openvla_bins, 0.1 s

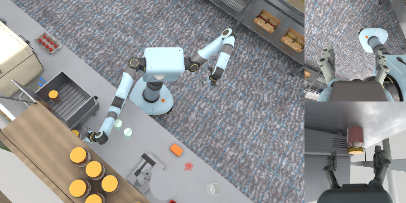R -498 240 1579, -77 3 64, -27 88 -38, 96. L 437 -121 1809, -13 37 92, -99 4 -16, 104. Camera 1718, 13 -37 -92

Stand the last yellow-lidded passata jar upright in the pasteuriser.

121 128 133 127 131 135 236 128 128 128 128 128 128 255
